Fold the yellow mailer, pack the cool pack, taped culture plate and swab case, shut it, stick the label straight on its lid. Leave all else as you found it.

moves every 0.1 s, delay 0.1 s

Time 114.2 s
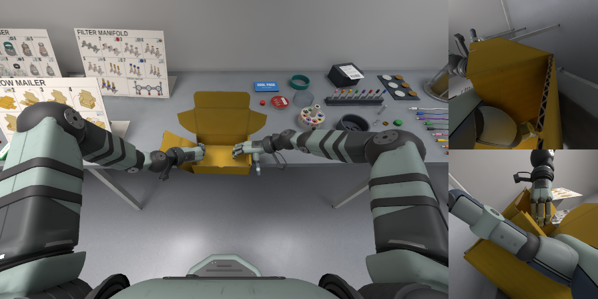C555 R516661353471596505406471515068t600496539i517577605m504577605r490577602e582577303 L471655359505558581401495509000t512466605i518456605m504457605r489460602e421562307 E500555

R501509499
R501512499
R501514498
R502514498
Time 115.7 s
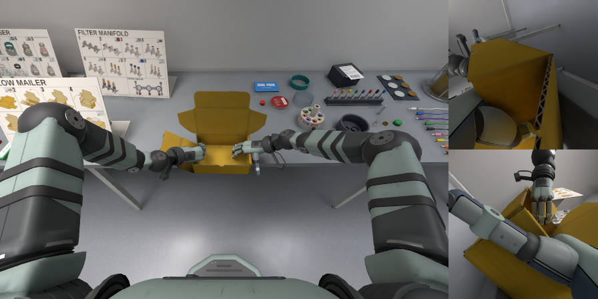C555 R516662354471596506405471514068t600496539i517577605m504577605r490577602e581578304 L471655360505558581401496509000t512466605i518456605m504457605r489460602e421563308 E500555

L500499500t500472485i498522487m500504498r502506496
L500498500t499490496i499508496m500501499r501502499
L501496500t500501500i500499500m500499500r499500500
L501495500r499499500
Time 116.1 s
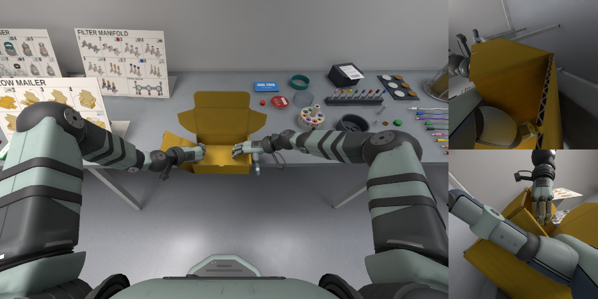C555 R516662354471596506406470514068t600496539i517577605m504577605r490577602e581578303 L471655359505559581401496510000t513467605i517455605m504457605r490460602e421562307 E500555

L501495500t499500500m500499500
L500494500t499500500i500499500m500499500r500499500
L500489498t499502500i500497500m500497500r501497500e494493497
Re500509499 L499481495t499505499i500493499m500493500r500492500e493484495
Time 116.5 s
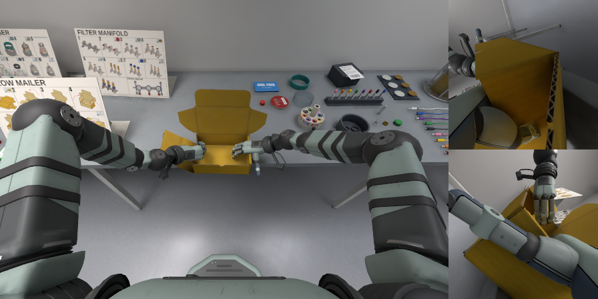C555 R516662354471595506406470514068t600496539i517577605m504577605r490577602e581578303 L471653359505558581401496510002t513469605i518454606m504455605r489458603e421560307 E500555

L498471491t499509499i500491500m500490500r500487500
L495463489498498499500t500510499i500489500m500488500r500489500
L485465486493495496500t500511500i500489500m500488500r501489500
L476474484488492493500i500492500m500491500r501490500
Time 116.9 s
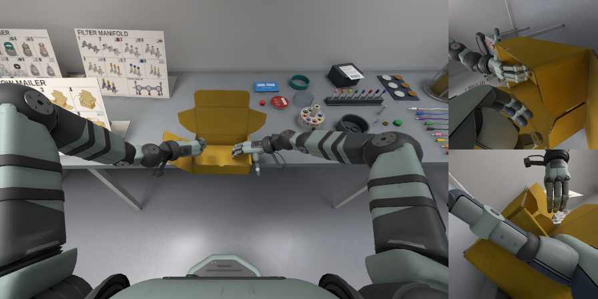C555 R516662354471596506406470514068t600496539i517577605m504577605r490577602e582579303 L470640356505560580400497508022t512478604i518443605m504444605r489446602e418550303 E500555

L467483484484490490500r500492500
L463488485482488489500
L461490485481487489500
L462491484482488489500
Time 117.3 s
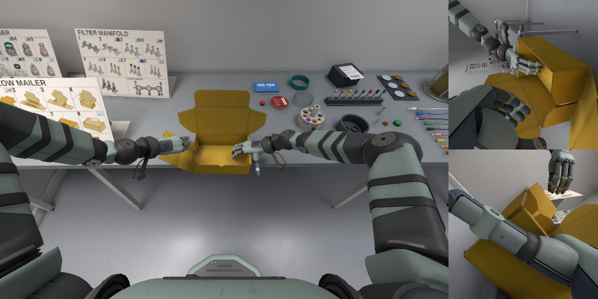C555 R516662354471596506406471515068t600496539i517577605m504577605r490577602e582579303 L456634349503576565401511492034t512484604i518437605m504437605r489437603e408540294 E500555

L461490484481488489500
L461491484481487489500
L461490485481487489500e477494471
L462492485482488489500
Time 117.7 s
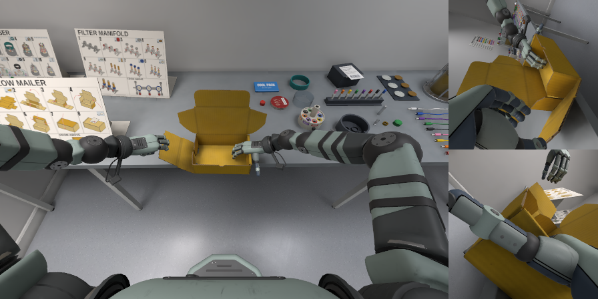C555 R516662354471596506406471515068t600496539i517577605m504577605r490577602e582579303 L440631342507590543407522470035t512484604i518437605m504437605r489436603e398535283 E500555

L463495486483489490500
L465499487485490491500
L468506488487491492500
L471514488490493493500
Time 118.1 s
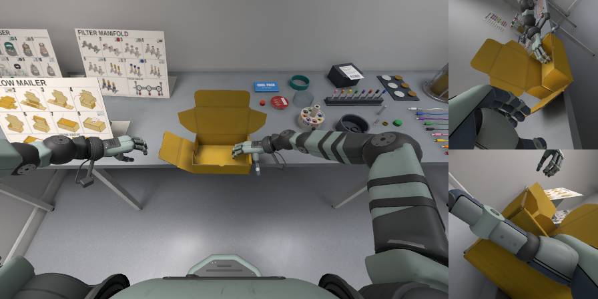C555 R516662354471596506406471515068t600496539i517577605m504577605r490577602e582579303 L423630335516596521418525449035t512484604i518437605m504437605r489436603e388536271 E500555

L475523489493495495500
L479529491496497497500
L482534492
L483538493500500499500
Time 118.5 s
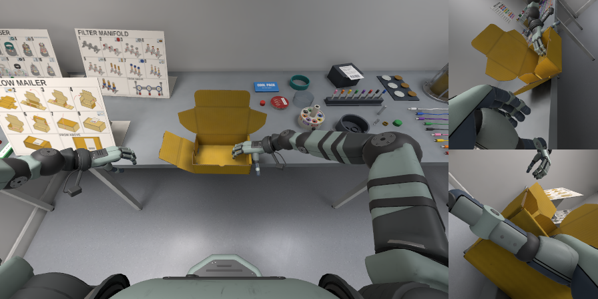C555 R516662354471596506406471515068t600496539i517577605m504577605r490577602e582579303 L415640331521597515422526443035t512484604i518437605m504437605r489436603e384543270 E500555

L484540493501500499500
L485539493501500499500
L491524495
hold
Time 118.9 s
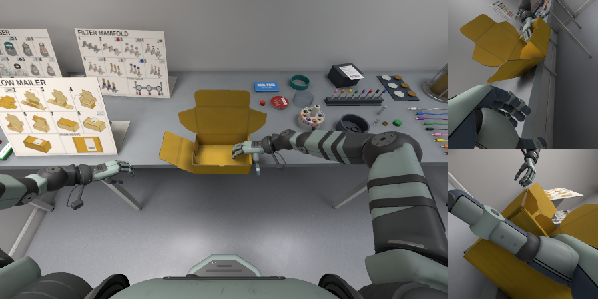C555 R517662354471596506406471515068t600496539i517577605m504577605r490577602e582579303 L408656328522596516422527443035t512484604i518437605m504437605r489436603e380557272 E500555

hold
hold
hold
hold
L502500501
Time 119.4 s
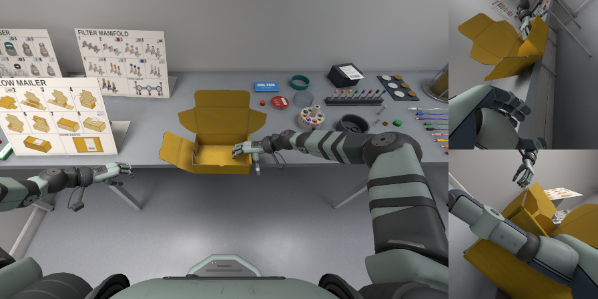C555 R516662354471596506406471515068t600496539i517577605m504577605r490577602e582579303 L408656328522596516422527443035t512484604i518437605m504437605r489436603e380559272 E500555

L502500502
hold
hold
hold
Lt515514499i500487500m500487500r500486500
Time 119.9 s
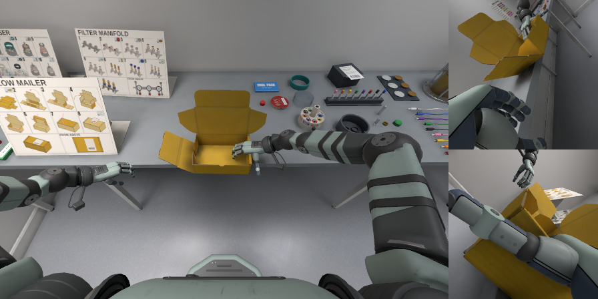C555 R516662354471596506406471515068t600496539i517577605m504577605r490577602e582579303 L408656328522596516422527443035t512484604i518437605m504437605r489436603e380560272 E500555

Lt516522500i500489501m500482502r500482500
Lt515526497i501482499m500482501r500482499
Lt515525492i502482497m500482499r499482497
Lt516521488i502482496m500482497r498483495
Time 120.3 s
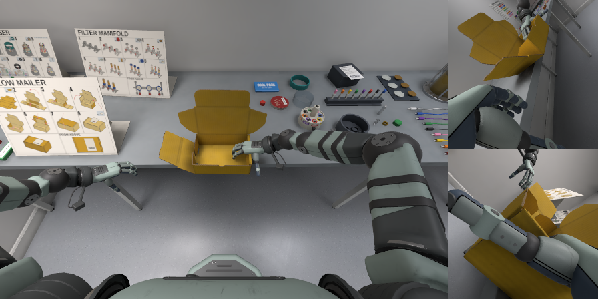C555 R516662354471596506406471515068t600496539i517577605m504577605r490577602e582579303 L408656328522596516422527443081t531511602i518417605m504416606r489415602e380560272 E500555

Lt517514488i502483494m500482495r498483494
Lt518507489i502484493m500482494r498483492
Lt517503490i501487493m500483492r498484491
Lt514500492i501489493m500484491r499486491
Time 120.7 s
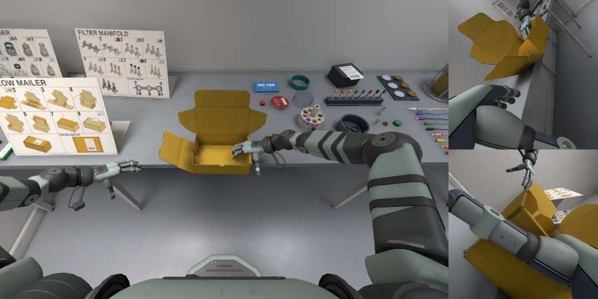C555 R516662354471596506406471515068t600496539i517577605m504577605r490577602e582579303 L408656328522596516422527443081t551524590i521398598m503395601r487396595e380560272 E500555

Lt515498491m500487492r499490492
Lt515497490i501494495m500491495r499493494
Lt514497490i501494495m500494497r499495496
L503500501t514496488i501494494m500495496
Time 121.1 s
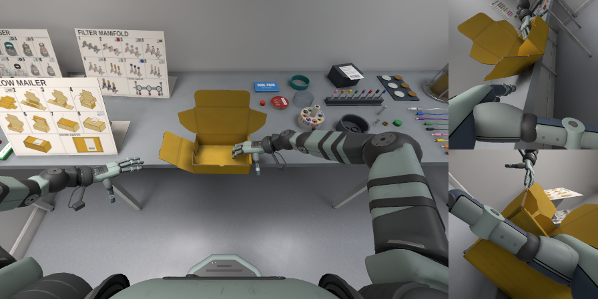C555 R516662354471596506406471515068t600496539i517577605m504577605r490577602e582579303 L408656328522596516422527443081t570521579i521390593m503379592r485383585e380560272 E500555

L514504506t513496487i500494494m500494495r500497498
L526508511t512497485i500494494r500498498
L531507514t511495484i500494494m500496497
L528502514500502500500t510494484i501495494
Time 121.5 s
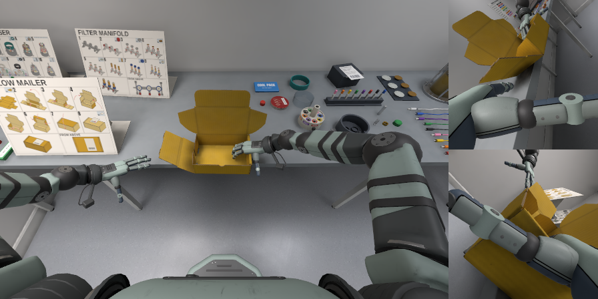C555 R517662354471596506406471515068t600496539i517577605m504577605r490577602e582579303 L415659331522596516422527443081t586515564i522384587m503373587r485379582e381561276 E500555

L523495517500507500500t508494486i501496494
L519490521501512500500t506495490
L517487525500516500500t505495490i500496495
L517485526500518500500t504496492
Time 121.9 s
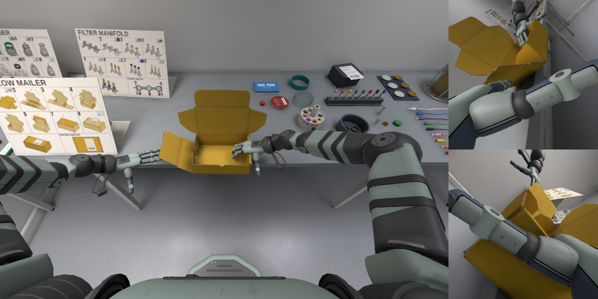C555 R516662354471596506406471515068t600496539i517577605m504577605r490577602e582579303 L423657339524596514416528453081t597507547i522381584m503371586r485379582e387561283 E500555

L520483524500518499500i500497496
L523483520501516498500
L528484515501513497500
L533486510501510496500
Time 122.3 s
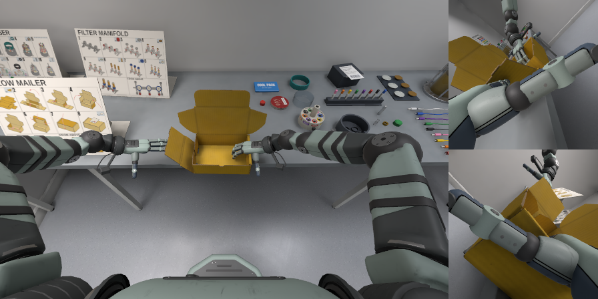C555 R516662354471596506406471515068t600496539i517577605m504577605r490577602e582579303 L432650348529595508408530475081t600501542i522380582m503372586r485379582e394563291 E500555

L536490505501506496500m501499498
L538493502501503496500
L538498500501501496500m501498497
L537502499501501496500
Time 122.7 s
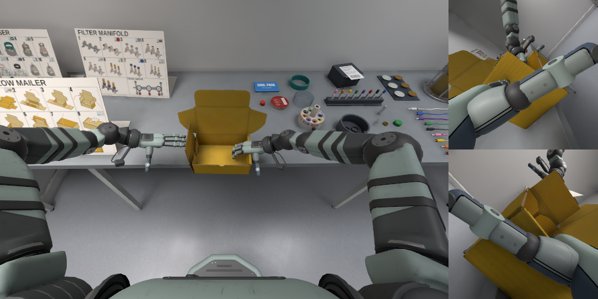C555 R516662354471596506406471515068t600496539i517577605m504577605r490577602e582579303 L447646350535594506408535483081t600502542i522380582m504372586r485379582e399563296 E500555

L533507499501500496500m500498498
L532510499501500496500
L528513499m500500502
L524514499m501502504e509513507
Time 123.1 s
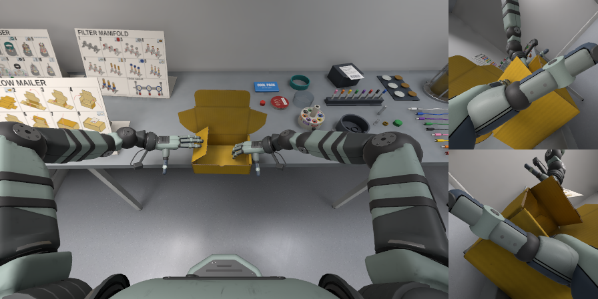C555 R516662354471596506406470515068t600496539i517577605m504577605r490577602e582579303 L460649350540591507410541483081t600502542i522380582m503369583r485379582e404566299 E500555

L515510499i501496495m501505506e505509503
Li501495494m501506507e504503502
Li501497495m501503503
L500500500i500501501m501501500
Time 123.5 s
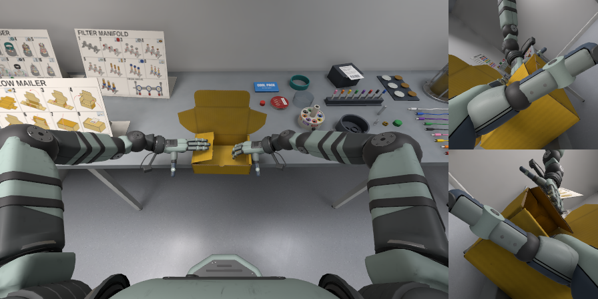C555 R516662354471596506406470515068t600496539i517577605m504577605r490577602e582579303 L465652350540591508410541483081t600502541i523377578m504372587r485379582e406570301 E500555

Lt498504505i499505506m501504503r501506507
L501501502t482510530i496527522m500543519r504535520
L502500505t460512548i495538523m500546519r504538519
L503500507t436503551i496535516m499541512r503533511
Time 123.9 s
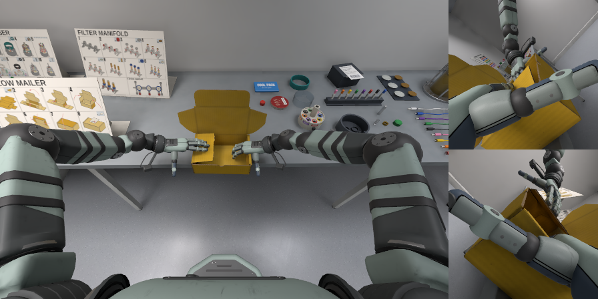C555 R516662354471596506406471515068t600496539i517577605m504577605r490577602e582579303 L465652350540591508410541483081t591509560i520394596m504392600r487397597e406569301 E500555

L502501508t429487535i498518505m500510503r501508503
L501503507i499500500r501498501
L501502507
L505500506499500502500t492492500r500498500
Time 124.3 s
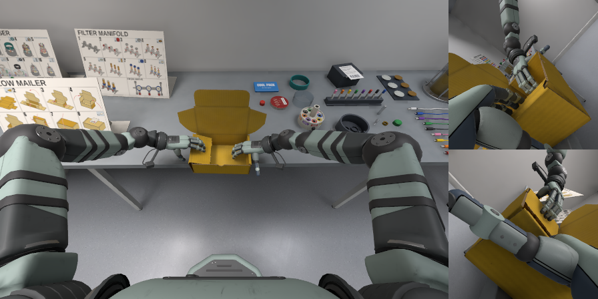C555 R516662354471596506405471515068t600496539i517577605m504577605r490577602e582579303 L467652353540591508410541484077t517501605i518412604m504410605r490412602e408571302 E500555

L508498504499500503500t498492499m499501500
L510497502500500504500t499491499
L510497500500499505500t500498500i500504501m499503500r500501500
L510498500499499507500t500500501m500503501
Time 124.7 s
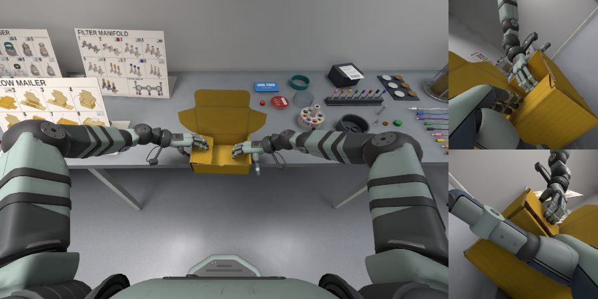C555 R516662354471596506406471515068t600496539i517577605m504577605r490577602e582579303 L470651354537593507409537484068t512492604i518411604m504410605r489411602e411569303 E500555

L509499500498500508500t500498501i500507502m500506501r500501500
L507500500498500510500t500496500m500505500r500501500
L505502500498500511500
L504503500498500513500m500502500r500501500
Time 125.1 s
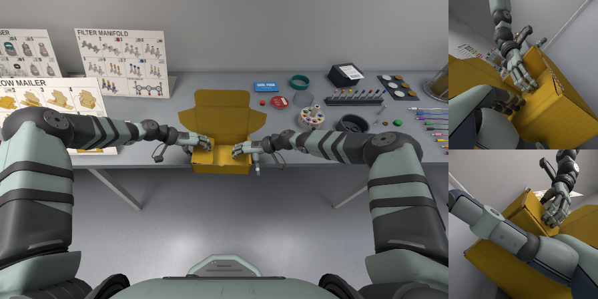C555 R516662354471596506406471515068t600496539i517577605m504577605r490577602e582579303 L473651355525597505405526482060t513490605i517418606m503416605r490412602e416563305 E500555

L503504500497500513500t500497500i500504500m500503500r500501500
L503503500498500510500t500497500i500504500m500504500
L501502500t500496500i500504500r500501500
Lt501495499
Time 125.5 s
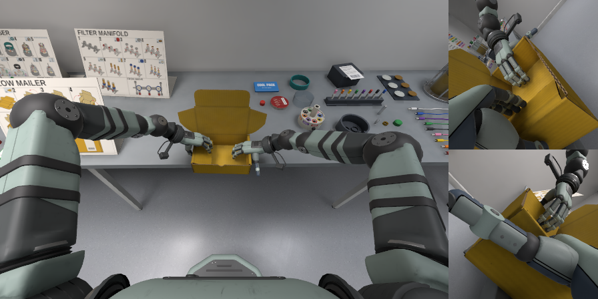C555 R516662354471596506406471515068t600496539i517577605m504577605r490577602e582579303 L473653355510599502402510482055t512488605i517421606m503419605r490413602e423557307 E500555

Lm500502500r500501500
Lr500501500
Lt500496500i500503500m500503500
Lt500494500i500504500r500501500
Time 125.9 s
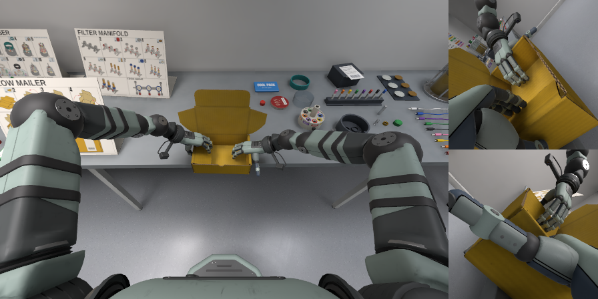C555 R516662354471596506406471515068t600496539i517577605m504577605r490577602e582579303 L473653355510599502402511482054t513487604i517422606m503420605r490414602e423557307 E500555

L501501499t500493499i500504500m500503500r500502500
Lt500491499i500504500m500503500
Lt501490499i500505500m500504500r500502500
L502500499t501489498i500505500m500504500r500502500
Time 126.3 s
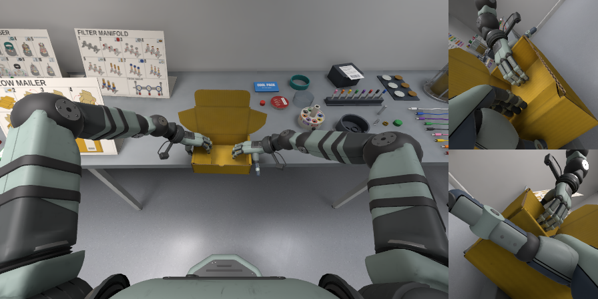C555 R516662354471596506406471515068t600496539i517577605m504577605r490577602e582579303 L473653354510599502402511482050t512486604i517424606m503422605r490416602e423558307 E500555

Lt501487498i500506500m500504500r500502500
Lt502485497i500506500m500504500r500503500
L501502499500502501500t502484497i500506500m500504500
L501504499500503502500t502482496i500506499m500505499r500503500
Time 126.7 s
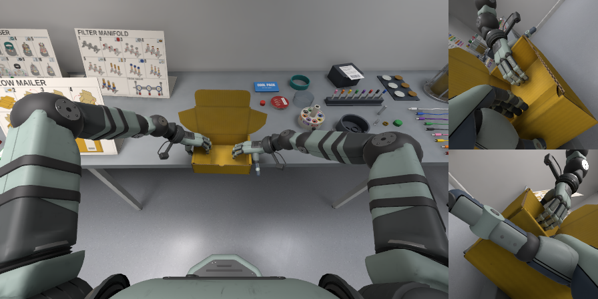C555 R516662354471596506406471515068t600496539i517577605m504577605r490577602e582579303 L473653354510599502402510482044t512484604i518428606m504426605r490419602e423557307 E500555

L501506499500504502500t502482496i500507499m500505499r500503500
L500507499499504502500t502481495i500508499m500505499r500503500
L500508499499504503500t502481495m500504500r500504500
L501508499499503503500t502480495i500509499m500506500r500504500
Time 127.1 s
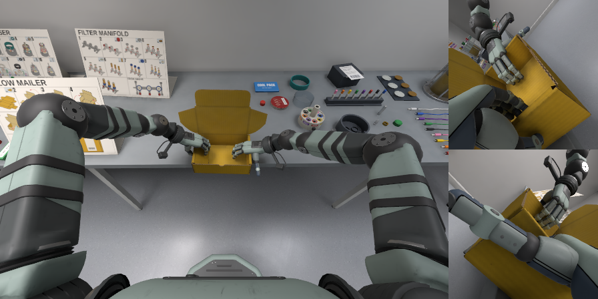C555 R517662354471596506406470515068t600496539i517577605m504577605r490577602e582579303 L472655355507600501401507487034t513478603i517433605m503430604r490422602e425558308 E500555

L502507499500503503500t502481495i500510499m500506500r500504500
L502506498500502503500t502481494i500510498m500506499r500504500
L502505498499501503500t502480493i500509498m500505499r500504500
L503505499499501503500t502479492i500509498m500505499r500504500
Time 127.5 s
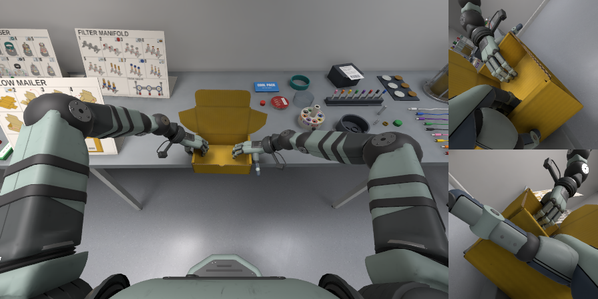C555 R517662354471596506406470515068t600496539i517577605m504577605r490577602e582579303 L470656354501600501401502490021t513472602i517440604m503437604r490428602e427558308 E500555

L503505499499501503500m500505500r500504500
L502505499t503479492i500509499r500504500
L501506499t503478491m500505499r500504500
L501506499500500499500t503477490i500510498r500504500
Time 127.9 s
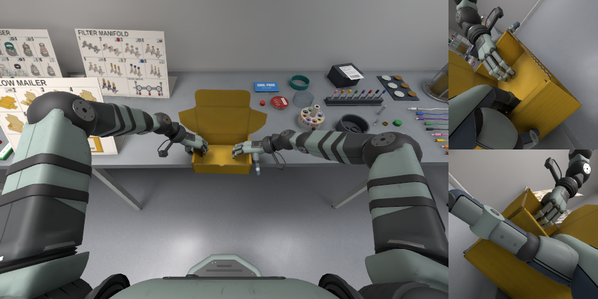C555 R516662354471596506406470515068t600496539i517577605m504577605r490577602e582579304 L470656355499600500400499490020t513471602i517440605m503437604r490432602e428558309 E500555

L500506499500500496500i500511497m500506498r500504500
L500506499500500493500t503476489i500512497r500505500
L500506498500500492500t503476489m500507498
L500505498501500491500t503475489i499513497r500505499
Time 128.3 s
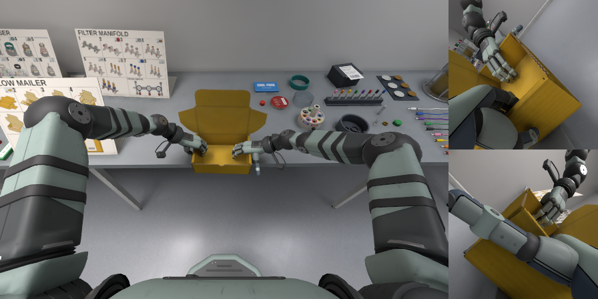C555 R516662354471596506406470515068t600496539i517577605m504577605r490577602e582579304 L470656355506600501401506490019t513470602i518439605m503437604r490436602e426560309 E500555

L501505498501500490500t503475489i499514497m500508498r500505499
L502504498501501489500t504475488i499514496r500506499
L502504499500501489500i500515496
L503504499500500489500t504476487m501508497r500506499
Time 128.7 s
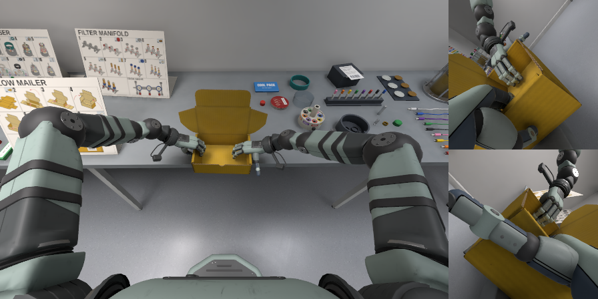C555 R517662354471596506406470515068t600496539i517577605m504577605r490577602e582579303 L469657355520598503402520491014t513467601i517441605m503439604r490438602e420565307 E500555

L504503498501500489500i500514496r500506499
L505502498501500489500t503476488i500515495m500509497r500506499
L503501499501500489500i500516494m500510497r500506499
L503500499501501490500t503477488m500507499
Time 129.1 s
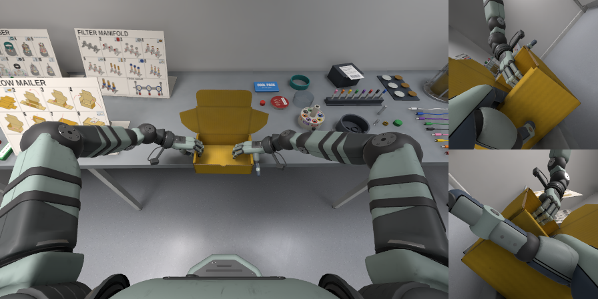C555 R517662354471595506406470515068t600496539i517577605m504577605r490577602e582579303 L469657354533594503406533491004t514462600i518447603m504444602r490442602e415573305 E500555

L502500499501501493500t503475486r500505499
Lt503475486m500505498
hold
hold
Lt508504500i500492499m500489500r500487500
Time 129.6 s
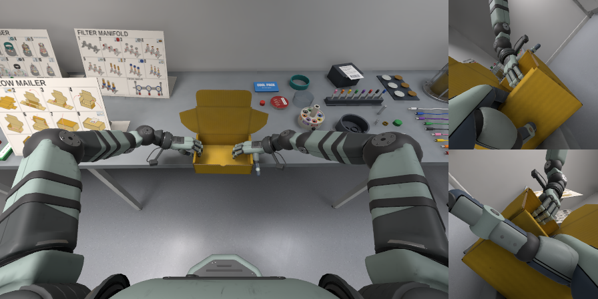C555 R516662354471596506406470515068t600496539i517577605m504577605r490577602e582579303 L469657354538592503408538491004t513463601i518447603m504446603r489443602e413577304 E500555

Lt513528503i500488500m501489500r501484501
Lt513534505i498488501m502489500r502483501
Lt513533502i498485501m501487500r500485499
Lt514528496i500483500m499487500r499493499
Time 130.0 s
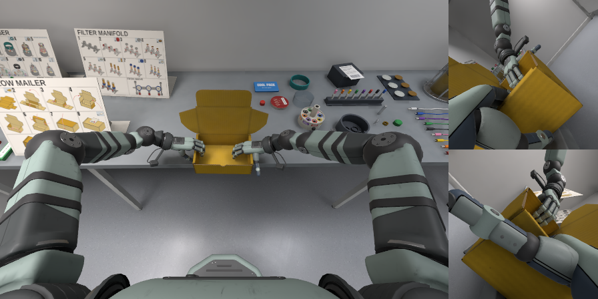C555 R516662354471596506406470515068t600496539i517577605m504577605r490577602e582579303 L469657354540592503409540492042t526490605i517436603m505434603r490426603e413578304 E500555

Lt514525491i501489501m499491501r499498499
Lt514522488i501496501m499496501r500502500
Lt514515488
Lt513508491i500501501m499500501
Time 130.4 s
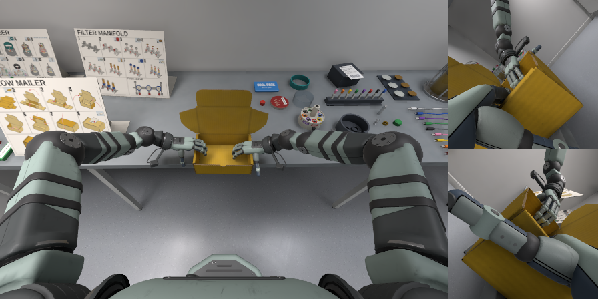C555 R516662354471596506406470515068t600496539i517577605m504577605r490577602e582579303 L469657354541591504409541492081t543519596i518423605m504423604r490423602e413578304 E500555

Lt512503493
Lt513501492
Lt515501489
Lt516500488
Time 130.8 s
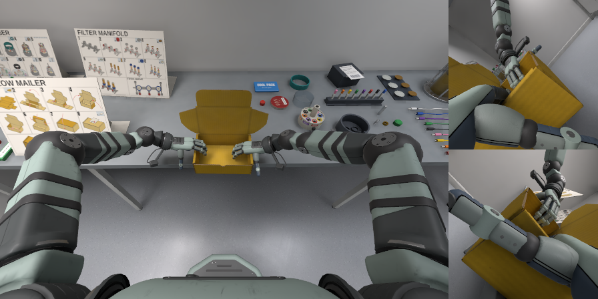C555 R516662354471596506406470515068t600496539i517577605m504577605r490577602e582579303 L469657354541591504409541492081t560522587i518423605m503423605r490423602e413578304 E500555

Lt515497488
Lt514497487
L499500499t512498486
Lt511497488
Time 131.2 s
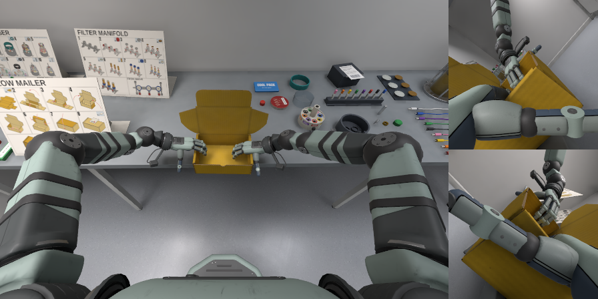C555 R516662354471596506406470515068t600496539i517577605m504577605r490577602e582579303 L469657354541591504409541492081t581517570i518423605m503423605r490423602e412578304 E500555

Lt510495487
Lt509496487
Lt509496484
L503500500500500502500t508494485
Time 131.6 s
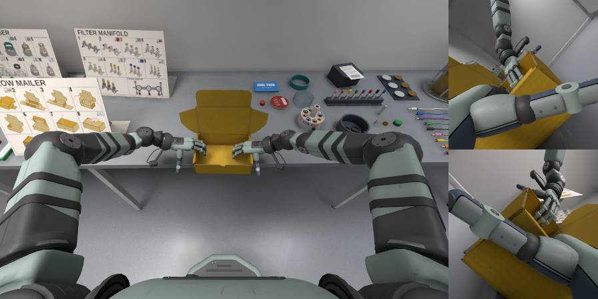C555 R516662354471596506406470515068t600496539i517577605m504577605r490577602e582579303 L469657354541591504409541492072t594508555i518423605m503423605r490423602e412578304 E500555

L508501500500500505500t506495483
L511501501500500507500
L512502500499500508500
L509505500499499506500
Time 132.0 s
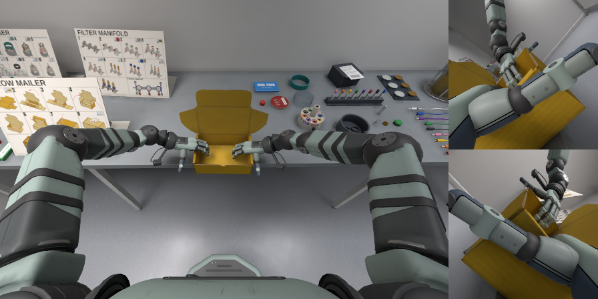C555 R516662354471595506406470515068t600496539i517577605m504577605r490577602e582579303 L472658354534594504406534492067t600503539i518423605m503423605r490423602e415575305 E500555

L505509499499499504500
L502512500500500502500
L500512500
L500509499
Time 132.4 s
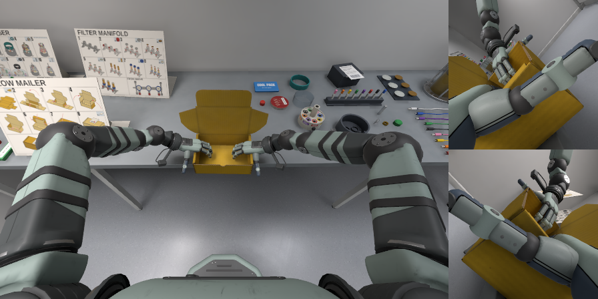C555 R516662354471596506406471515068t600496539i517577605m504577605r490577602e582579303 L474662354529596503405529491067t600503538i518423605m503423605r490423602e419575307 E500555

L499506499
hold
hold
L499509498
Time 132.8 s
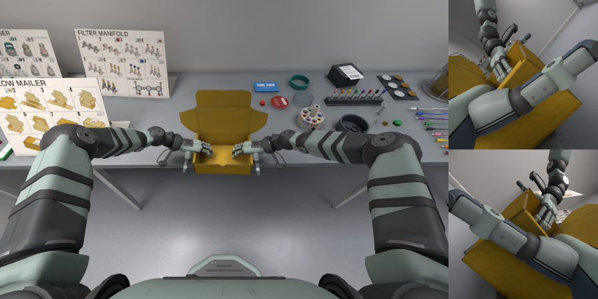C555 R516662354471596506406471515068t600496539i517577605m504577605r490577602e582579303 L474662355529596504405529492067t600503538i518423605m503423605r490423602e419576307 E500555

L499512498
L498515498
L498517498
hold
